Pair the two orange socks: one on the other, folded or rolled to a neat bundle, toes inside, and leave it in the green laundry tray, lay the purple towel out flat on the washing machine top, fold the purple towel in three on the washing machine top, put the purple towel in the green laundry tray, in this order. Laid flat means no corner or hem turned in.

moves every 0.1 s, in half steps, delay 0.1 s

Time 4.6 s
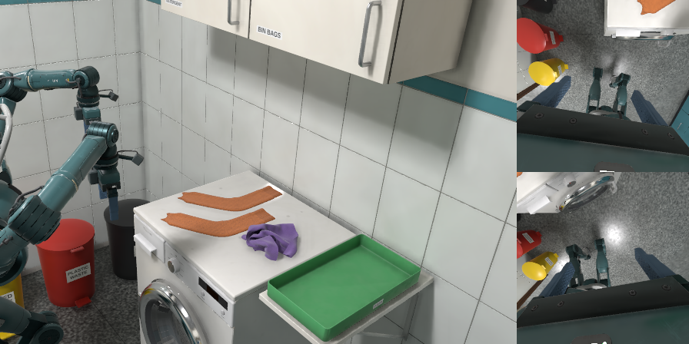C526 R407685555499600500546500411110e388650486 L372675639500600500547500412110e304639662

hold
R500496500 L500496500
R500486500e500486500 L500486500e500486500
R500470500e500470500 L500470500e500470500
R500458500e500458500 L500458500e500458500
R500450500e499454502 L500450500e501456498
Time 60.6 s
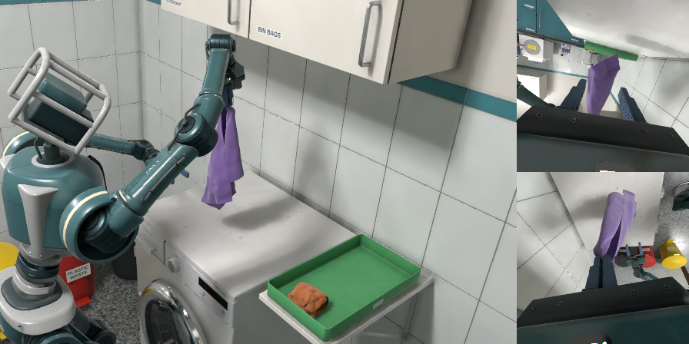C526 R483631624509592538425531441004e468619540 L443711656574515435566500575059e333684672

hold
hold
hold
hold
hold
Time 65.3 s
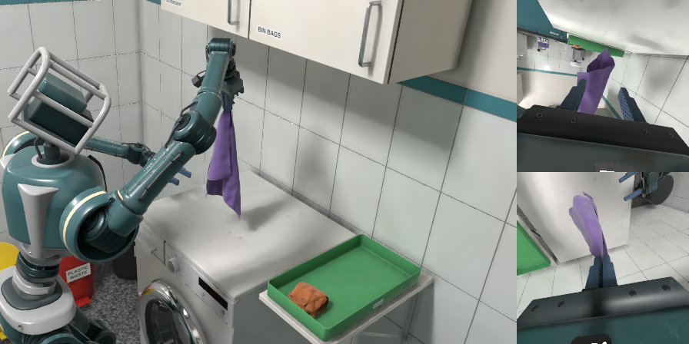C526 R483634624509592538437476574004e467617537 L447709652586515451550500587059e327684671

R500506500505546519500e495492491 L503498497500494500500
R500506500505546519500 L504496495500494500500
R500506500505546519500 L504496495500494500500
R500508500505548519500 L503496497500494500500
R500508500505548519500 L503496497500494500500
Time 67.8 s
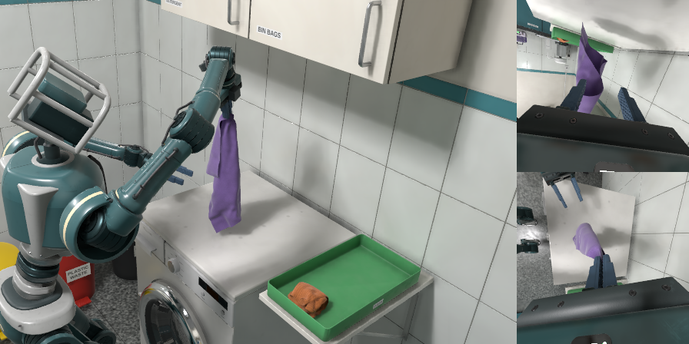C526 R483640624509592538551463578004e466614533 L450707649592515464536500593059e326684671

hold
hold
hold
hold
hold
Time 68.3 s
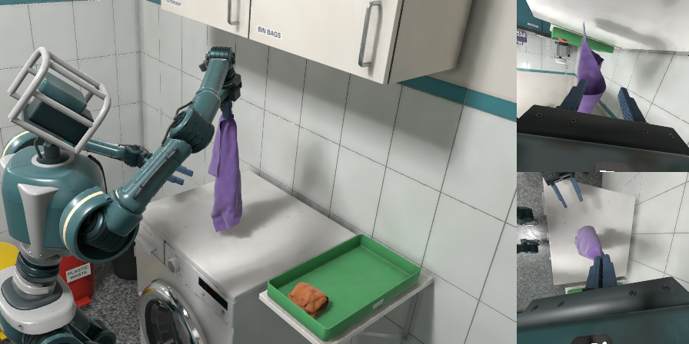C526 R483640624509592538551463578004e466614533 L450707649592515464536500593059e326684671

hold
hold
hold
hold
hold
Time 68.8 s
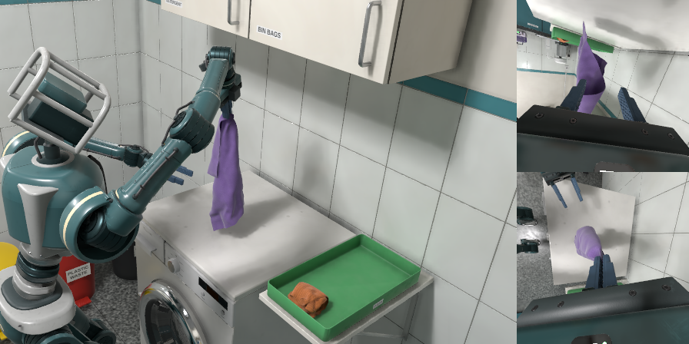C526 R483640624509592538551463578004e466614533 L450707649592515464536500593059e326684671

hold
hold
hold
hold
hold
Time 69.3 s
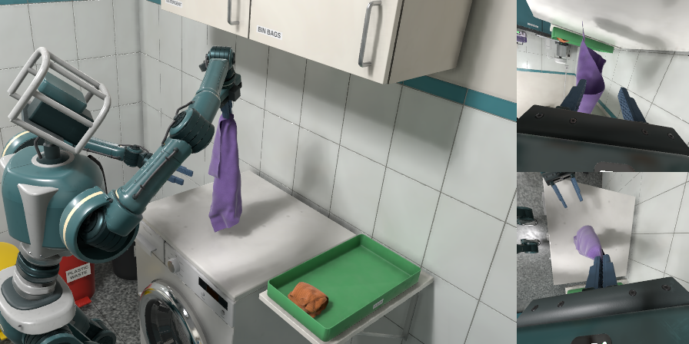C526 R483640624509592538551463578004e466614533 L450707649592515464536500593059e326684671

hold
hold
hold
hold
hold
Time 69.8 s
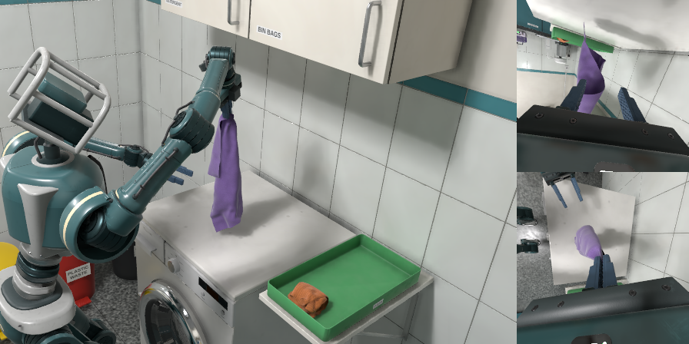C526 R483640624509592538551463578004e466614533 L450707649592515464536500593059e326684671

hold
hold
hold
hold
hold
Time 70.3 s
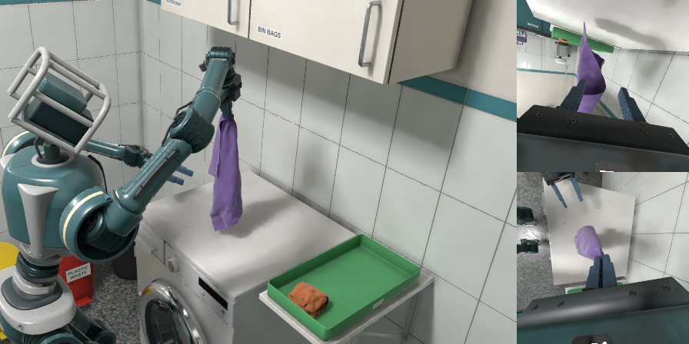C526 R483640624509592538551463578004e466614533 L450707649592515464536500593059e326684671

hold
hold
hold
hold
hold
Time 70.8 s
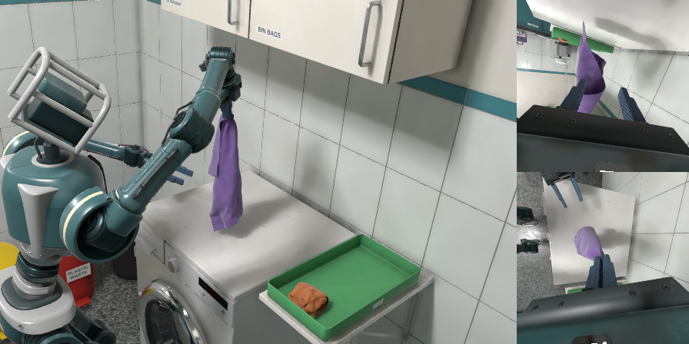C526 R483640624509592538551463578004e466614533 L450707649592515464536500593059e326684671

hold
hold
hold
hold
hold
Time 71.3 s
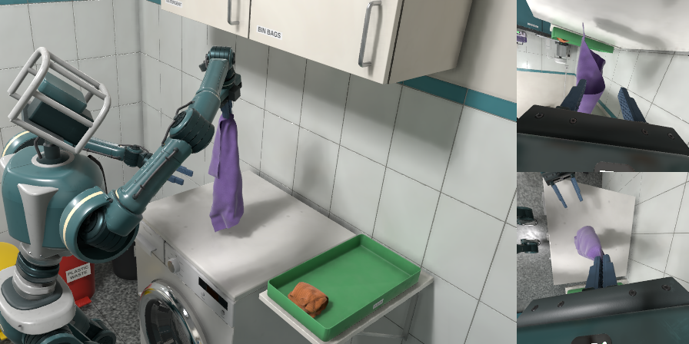C526 R483640624509592538551463578004e466614533 L450707649592515464536500593059e326684671

hold
hold
hold
hold
hold
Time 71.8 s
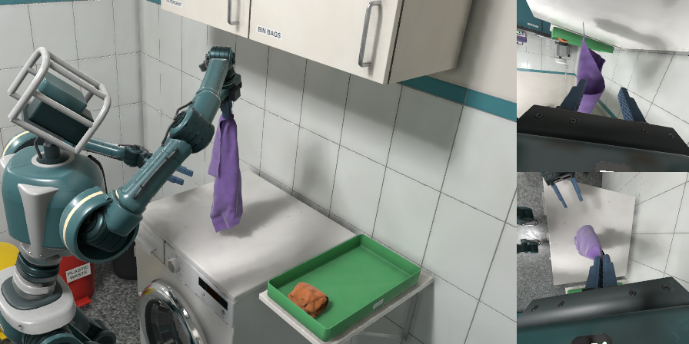C526 R483640624509592538551463578004e466614533 L450707649592515464536500593059e326684671

hold
hold
hold
hold
hold
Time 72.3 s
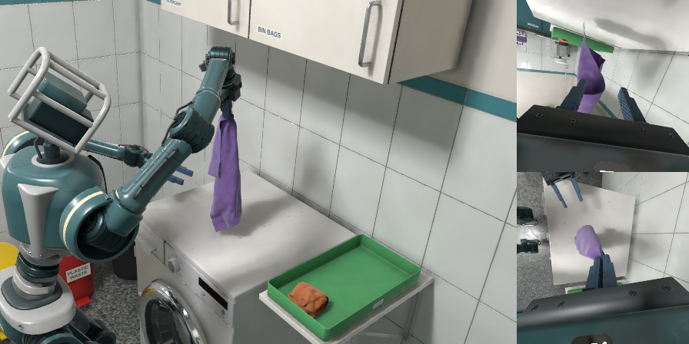C526 R483640624509592538551463578004e466614533 L450707649592515464536500593059e326684671

hold
hold
hold
hold
hold
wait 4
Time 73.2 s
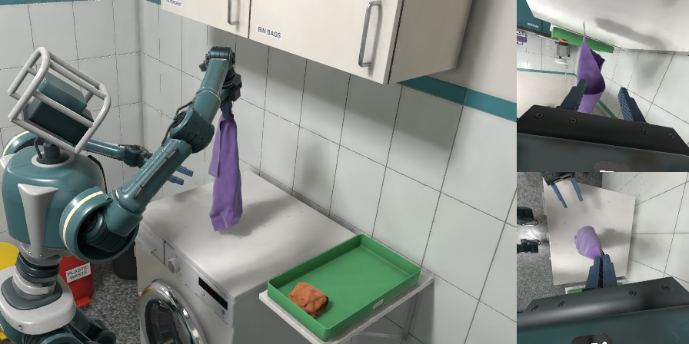C526 R483640624509592538551463578004e466614533 L450707649592515464536500593059e326684671

hold
hold
hold
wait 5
L528504506500518500496
L558508512500536500491
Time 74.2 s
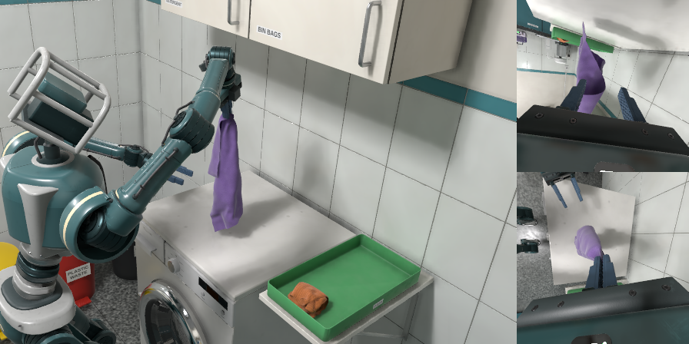C526 R483640624509592538551463578004e466614533 L450707649592515463537500593059e329684672

L572512514500546500500e622500511
L571512513500546500495
L562508512500542500500
L556508511501538503500
L537506510502526501500
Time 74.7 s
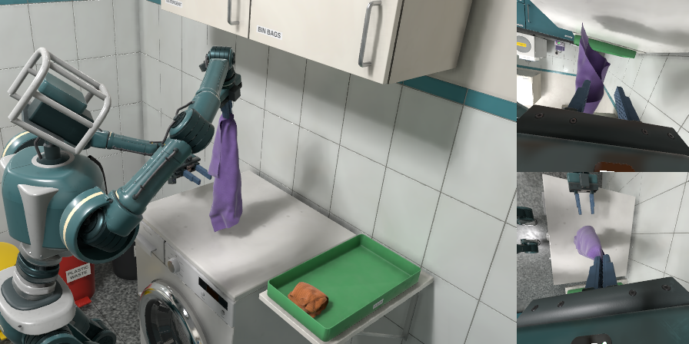C526 R483640624509592538551463578004e466614533 L467709652573514433568500574044e356685672

L519502506500512500500
L505500504
hold
hold
hold
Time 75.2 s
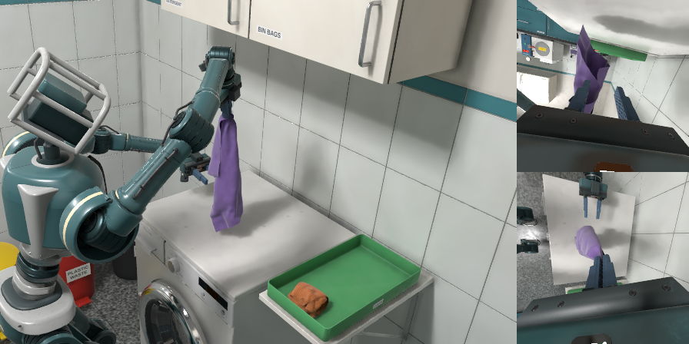C526 R483640624509592538551463578004e466614533 L472710653564515424576500564044e369686668

hold
hold
hold
hold
hold
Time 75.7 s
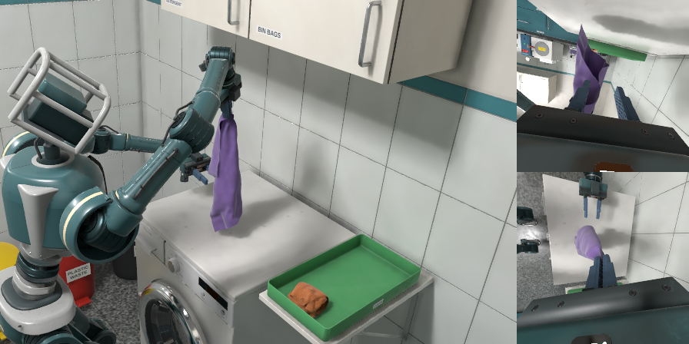C526 R483640624509592538551463578004e466614533 L472710654564515425576500565044e369686668

hold
hold
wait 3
L530514472500496500495
L560528443500492500493
L566530433500494500500
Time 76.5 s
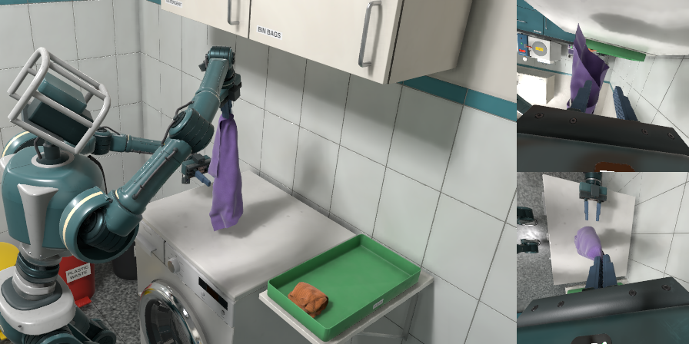C526 R483640624509592538551463578004e466614533 L478712648566515426574500567037e372688667

L558520442500496500500
L551510448
L545504452500498500500
L539492460e533492484
L531484470500498500462
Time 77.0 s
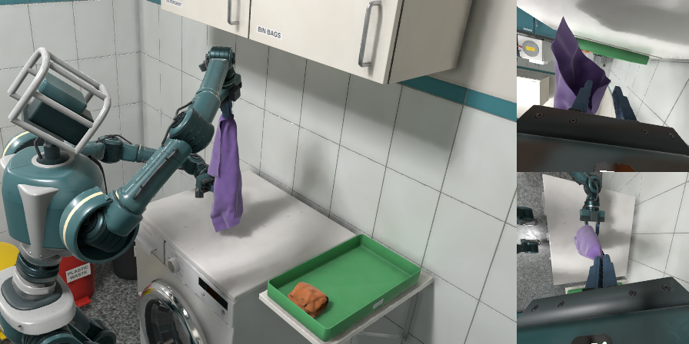C526 R483640624509592538551463578004e466614533 L490715635567515428573500568037e380690662

L516486483
hold
hold
hold
hold
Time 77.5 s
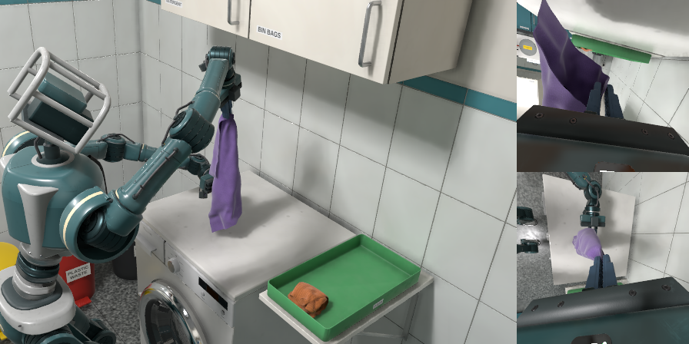C526 R483640624509592538551463578004e466614533 L493713632568515428573500569002e383689660

hold
hold
hold
hold
hold
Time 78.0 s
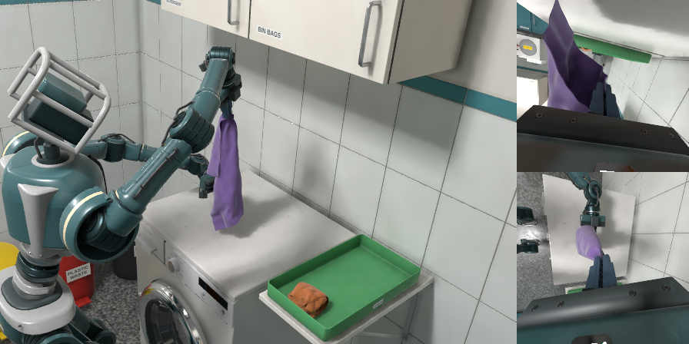C526 R483640624509592538551463578004e466614533 L493713632568515428573500569002e383689660

hold
hold
hold
hold
hold
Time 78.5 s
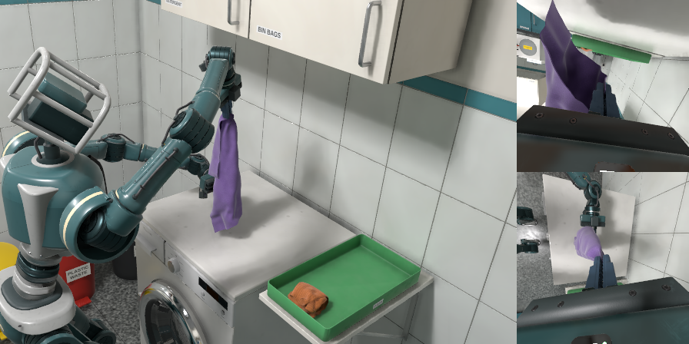C526 R483640624509592538551463578004e466614533 L493713632568515428573500569002e383689660

hold
hold
hold
hold
hold
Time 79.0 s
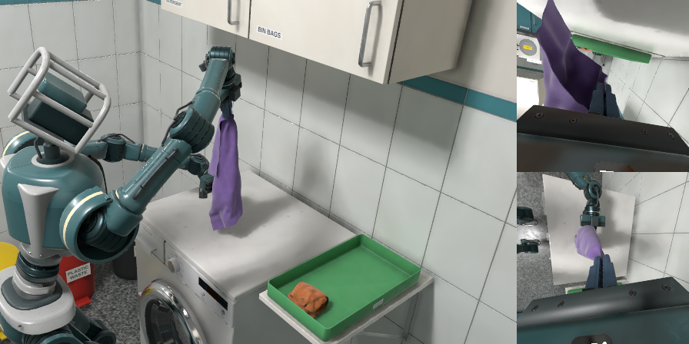C526 R483640624509592538551463578004e466614533 L493713632568515428573500569002e383689660

hold
hold
hold
hold
hold
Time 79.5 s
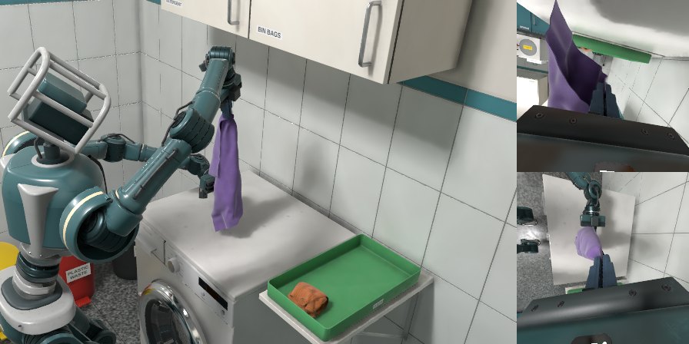C526 R483640624509592538551463578004e466614533 L493713632568515428573500569002e383689660

hold
hold
hold
hold
hold
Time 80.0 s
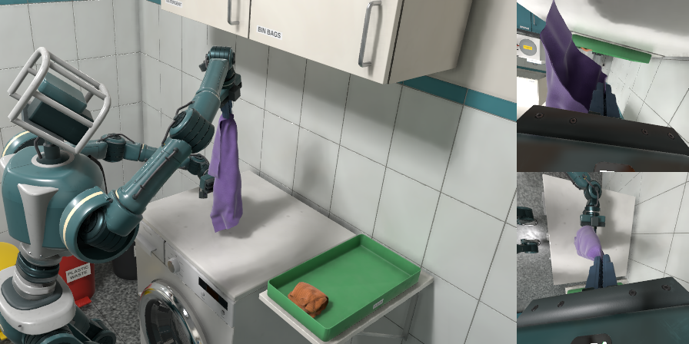C526 R483640624509592538551463578004e466614533 L493713632568515428573500569002e383689660

hold
hold
hold
hold
hold
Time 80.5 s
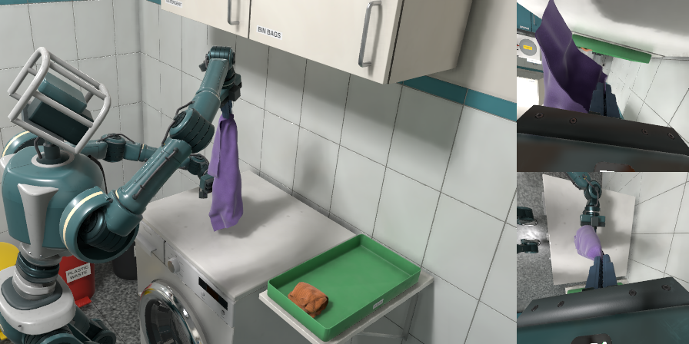C526 R483640624509592538551463578004e466614533 L493713632568515428573500569002e383689660

hold
hold
hold
hold
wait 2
R506508496498482490500 L493492510513498506500
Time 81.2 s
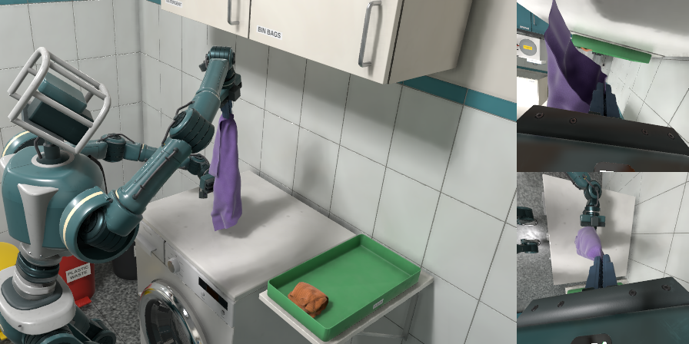C526 R483640624509592538551463578004e466614533 L493713632568515428573500569002e383689660

R514516493494464480500 L484486521525496513500
R517518492492454477500 L479482528530494515500
R517518492492454477500 L480482526529494515500
R517520490492454477500 L479480528529494515500
R520518489492454477500 L477480529530494515500
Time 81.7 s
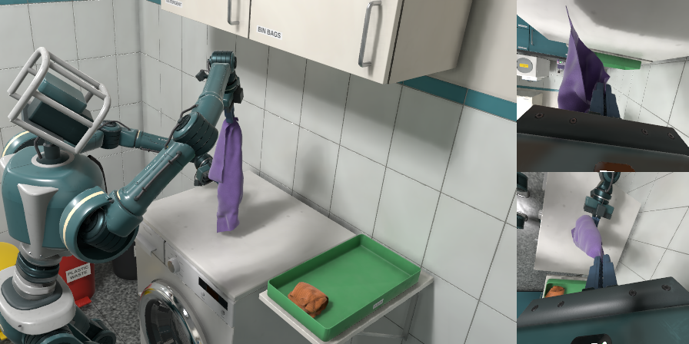C526 R487644622512592537515462591004e469617531 L489709638568537437570493571002e378673666

R518516488491454476500e508504491 L476482531529494515500
R518514488491454476500 L477482529525496513500
R518514488490454478500 L477482529523496512500
R520514489490454478500 L477480529523496512500
R521516487488454477500 L478480532523494512500
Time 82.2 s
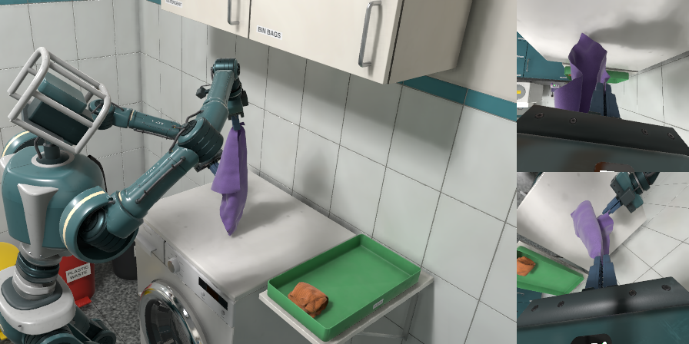C526 R492648619516592535469471591004e472619529 L482704645565559452568484572002e373656667

R519514486491454476500 L478478532524494510500e490436489
R518516488490454478500 L477476529524496510500e489438486
R520520489490454478500 L477472527523496512500
R518522493487454479500 L478474525523496512500
R517522492485454478500 L479472524521496511500
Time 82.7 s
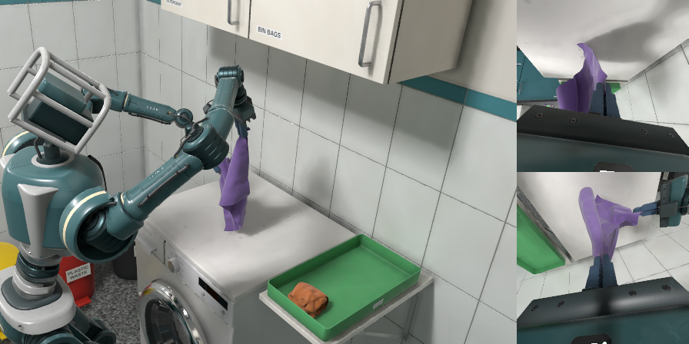C526 R497652616520592534433488573004e475621526 L477699652561572467567477571002e371644665

R517524492485454478500 L479470524521496511500
R516526494487454479500 L479468524521494511500
R515526496487454479500 L480468522521494511500e490470487
R515526496487454479500 L480468520519496511500e491480492
R514526497485454478500 L482468521519496511500e492482492
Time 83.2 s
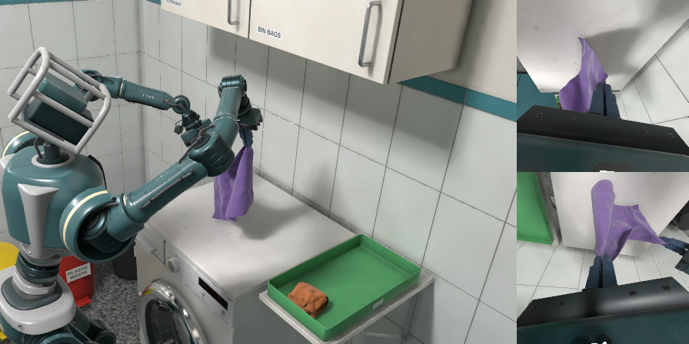C526 R501659614524592531407513535003e479625524 L471691659553584486566469568002e368632660

R514526497485454478500 L482468521522496510500e495482491
R514526497485454480500 L483468519522496510500e496482489
R514526497484454482500 L483468519521496511500e499480487
R513524499483456479500 L485468520521494511500e502478486
R512522498483456479500 L483470519521494511500e501482487
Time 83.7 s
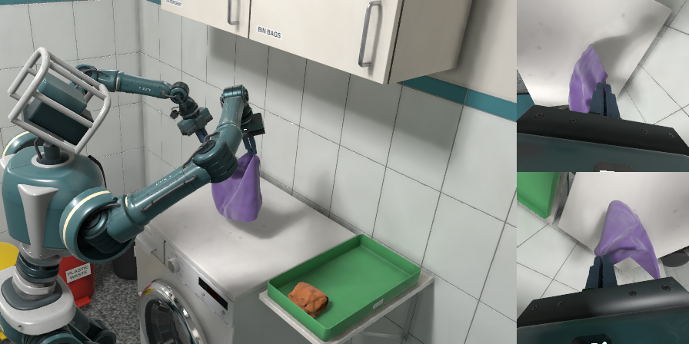C526 R505665614528591530405530495003e481628524 L466683664546589503567463564002e367628657

R511524500483454479500 L484470517521496511500e503482484
R511524500484454482500 L487472516521496511500e504478480
R512522498484456482500 L487474516521496511500e505484485
R510518498486462483500 L487474516520496509500e503492493
R506512501490474489500 L492482509513496506500e502496496
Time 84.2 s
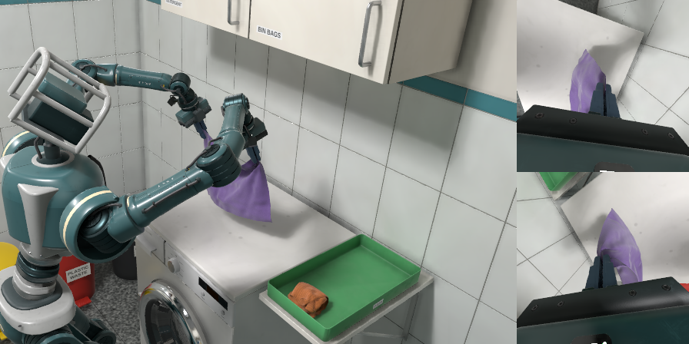C526 R508672613532590528425543449003e483631523 L462675669535591524569458559002e368623653

R504506502495488496500 L497492503506498502500
hold
hold
hold
hold
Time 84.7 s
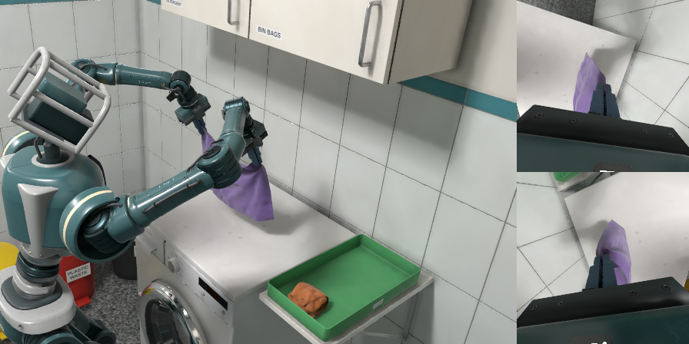C526 R509673614533590528431543442003e483632524 L461673670533590528569457558002e368622653

hold
hold
hold
hold
hold
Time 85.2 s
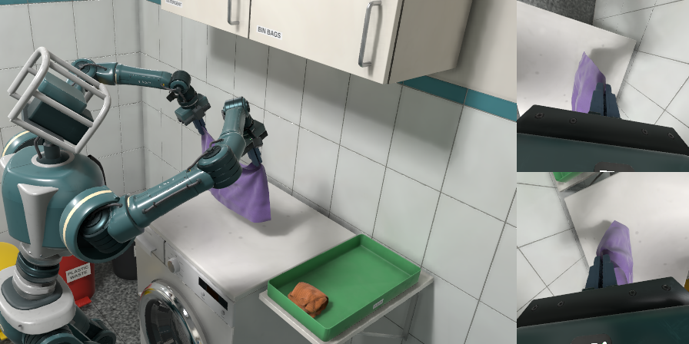C526 R509673614533590528431543442003e483632524 L461673670533590528569457558002e368622653

hold
hold
hold
hold
hold
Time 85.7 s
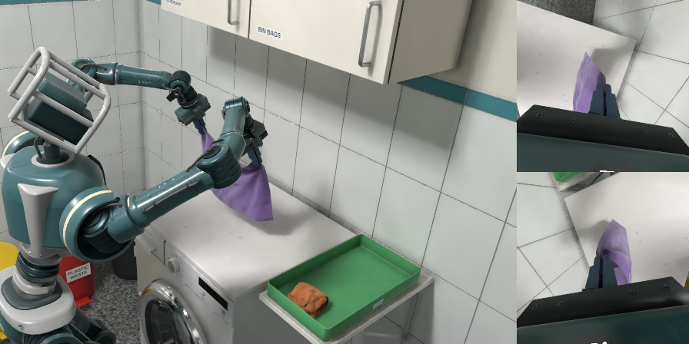C526 R509673614533590528431543442003e483632524 L461673670533590528569457558002e368622653

hold
hold
hold
hold
hold
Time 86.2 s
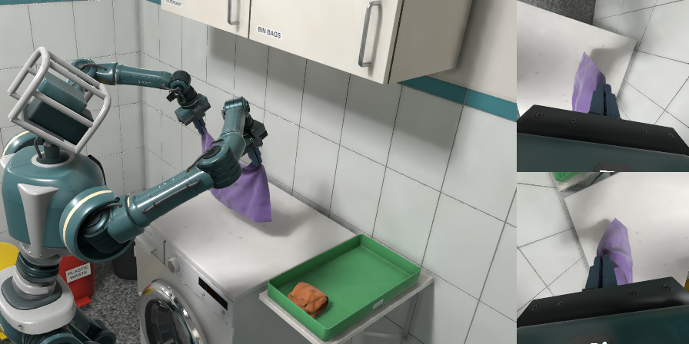C526 R509673614533590528431543442003e483632524 L461673670533590528569457558002e368622653

hold
hold
hold
hold
hold
R527506527505500493500 L521506531507500494500
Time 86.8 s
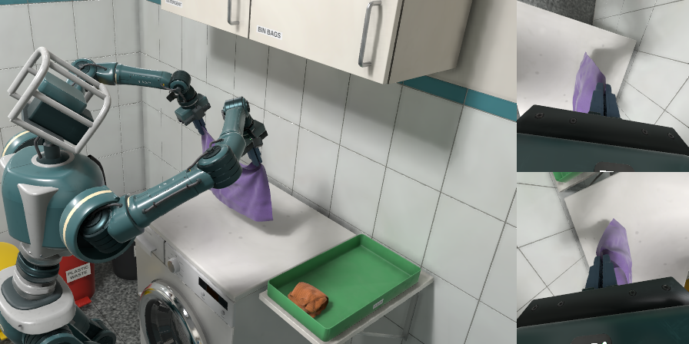C526 R509673614533590528431543442003e483632524 L461673670533590528569457558002e368622653

R554512556510500487500 L545512561511500490500
R567520573511500485500 L559520576512500488500
R567518571511500485500 L559518576513500486500
R566514568513498486500 L556514572513502484500
R556518561513498486500e488524552 L548518565513502486500
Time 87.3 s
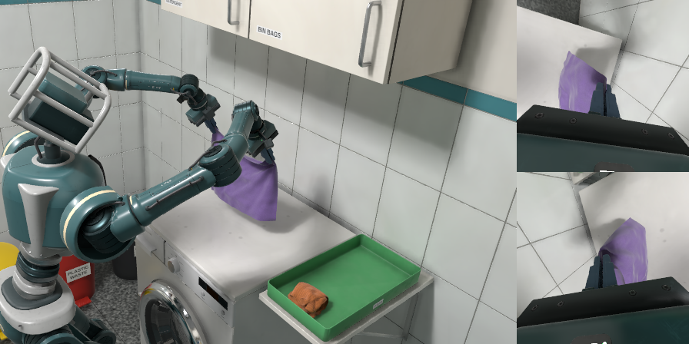C526 R523677628542584535436555446003e483638537 L473677686541584536564445554002e378631655

R516540522e503514512 L511542524
R473562482501500498500e518504464 L469564480e463506525
R448572454 L446572455500500500500e444508534
R445574452499500502500 L443574449497500501500e449516532
R446578455 L446578453e454522530
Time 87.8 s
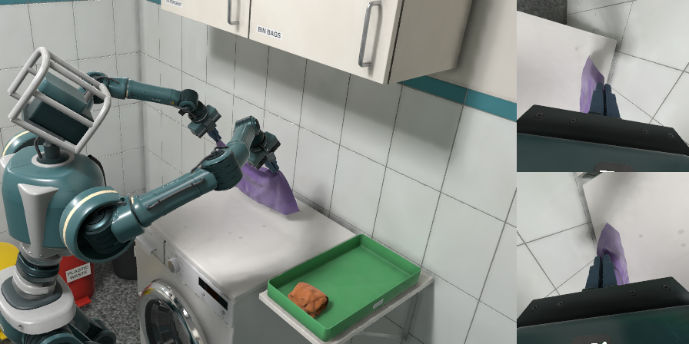C526 R520691627545580538439559448003e486640531 L470691685545580539561440551002e370635661

R446576455 L446576453e459526528
R443574451500500500500 L445572452500500500500
R443572451501500498500 L443570451501500498500e466528522
R445572452502500496500 L443572451501500498500e467538525
R445574452 L445574452501500498500
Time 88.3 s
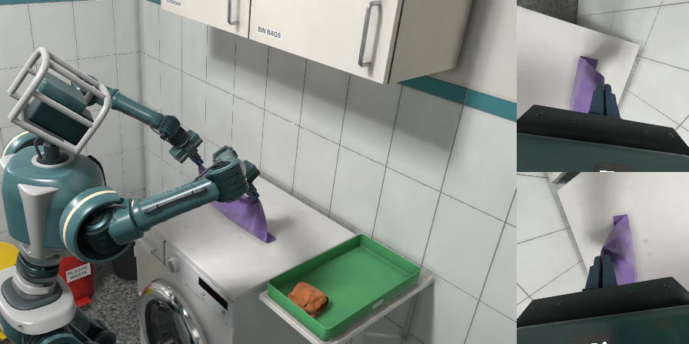C526 R507708616546580539439560448003e488642524 L457708674546580539561440551002e362641666

R445574452503500499500 L445572452503500499500
R445572452503500499500 L445572452503500497500e479552519
R445572452501500498500 L445572452e480562520
R447570455501500498500 L446572455501500498500e487554514
R455562463 L454562460e497538507
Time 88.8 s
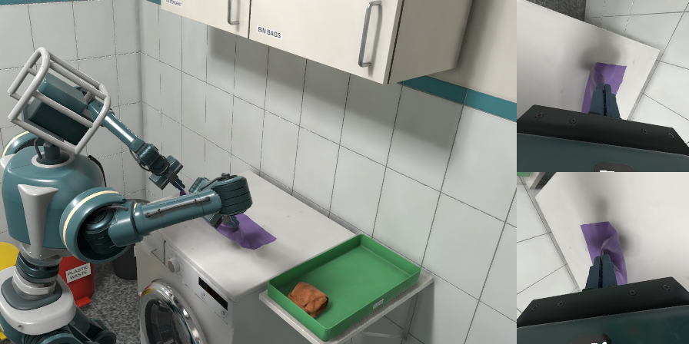C526 R491729602547578540441562449003e492651520 L441729660548578540560438550002e356656672

R462554468 L462552468e500532504
R466546472 L466544472500500500500
R469542476500500500500 L470542474e498540504
R481528483 L481528483e491538505
R492514492 L492512492e492524503
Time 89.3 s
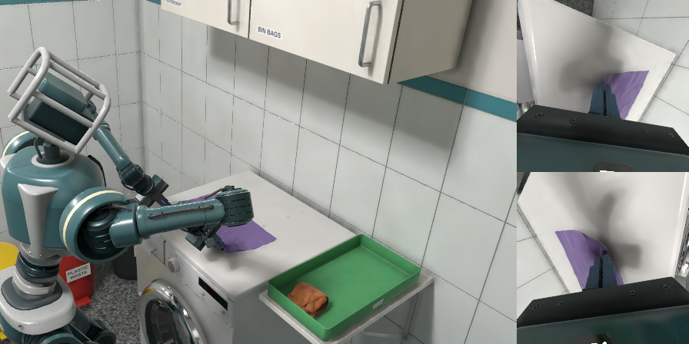C526 R481742595548578541441563450003e493659521 L431742652548578540560437550002e355665673

L498504499e495510502
hold
hold
R500500500
R500500500500500500506 L498500499500500500510
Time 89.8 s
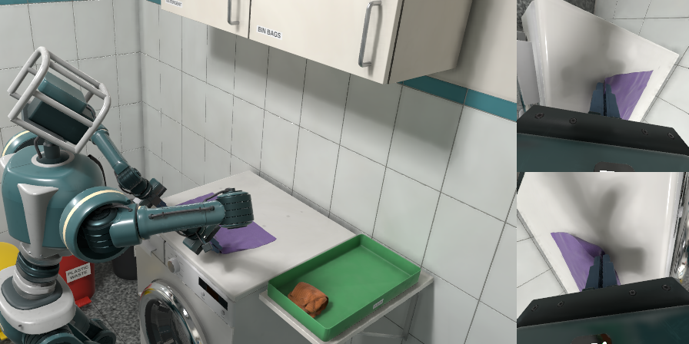C526 R481743594548578541441563450003e493659521 L431743652548578540559437550002e354666673

R500496500 L500498500500500500507
R500494500501500498508 L500494500500500500508
R500494500 L498496499
R503494497500500500500 L498492504
R518492479e505508459 L487492516
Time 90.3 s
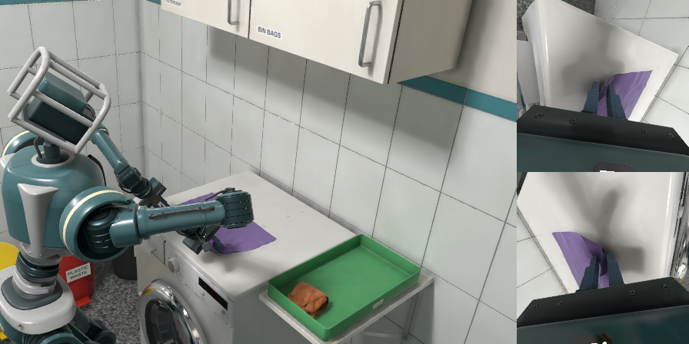C526 R481742594548578541441563450017e493659521 L431742652548578540560437550015e354666673

R534490458e508510425 L475490528
R543490447e506520405 L468488534e438500502
R545484447499500502509e499512406 L469482537500500500510e431506498
R538470449495500507500e490504406 L467470536495500507500
R531446454489500510524e486484417 L464448532490498513521
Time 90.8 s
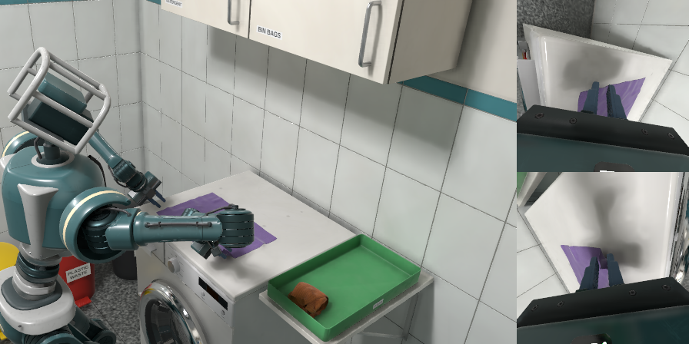C526 R490739583547579540440562449016e494661498 L424738660547578540560438551023e338665674

R520432459485500515500e482470436 L467432525487498516500
R512430468486500518500 L471430518486500518500
R506452481490500513500 L481450509488500512500
R504476491495500507500 L492476503493500506500
L499494502498500504500
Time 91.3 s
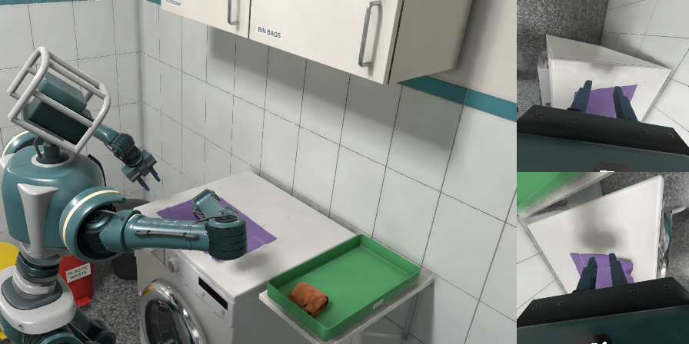C526 R494724575537587532434550444028e490656487 L417724664538587532566451556040e328657672

hold
hold
hold
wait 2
R507500544490482493500 L508500486508520508500
R515498591482462486500 L518500473515540515500
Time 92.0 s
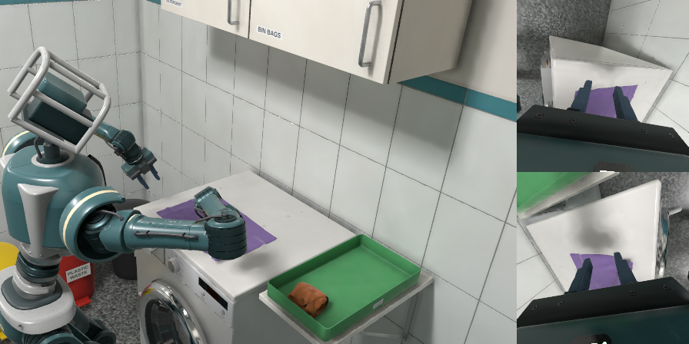C526 R495723575537588531434548442041e491654490 L417723664536588531568452555040e329656672

R518498615478454480500 L522500468519548517500
R518498610478454480500e502474616 L523498466517548516500
R516496609480452480500e493480611 L522496464516548518500
R518496610480452480500e487488606 L524500465518548519500
R515500611480452480500e481498603 L525504467519550517500
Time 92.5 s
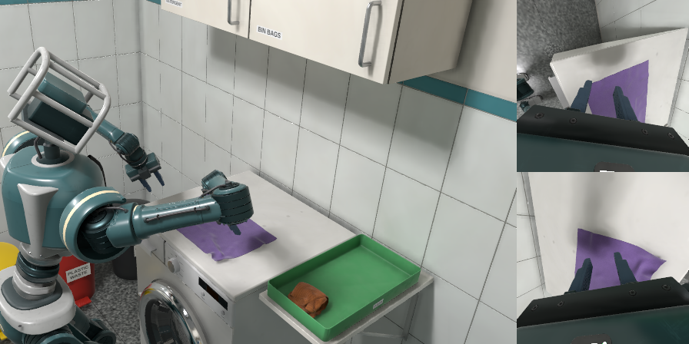C526 R499723601539587530468543415041e492649515 L422723656536588530589458517040e338653672

R511502611480452480500e475504603 L528506466519550517500
R495508611480452480500 L533508460518548519500
R484514608480454480500 L539514456516546518500e578478486
R470520605482456481500 L545520452517544516500
R463524601482456481500 L547524453515544515500
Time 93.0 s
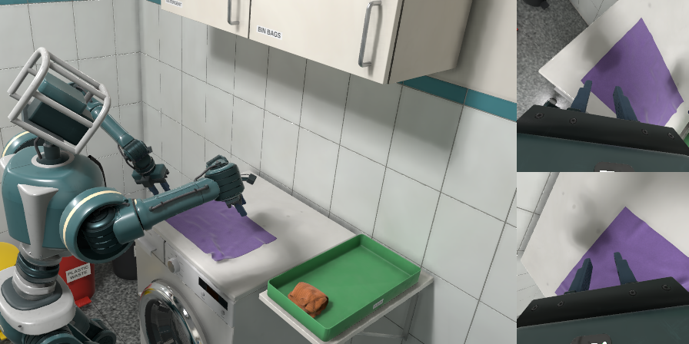C526 R499725633540586531518525405041e482652548 L431726645535589529591476466040e359647669

R459526600482456481500 L547526451515544515500
R459526600484458482500 L549524453515542515500
R459526595483460484500 L549524453515542515500
R463524586485464485500 L542522457514538513500
R475516557490476489500 L527516473509526508500
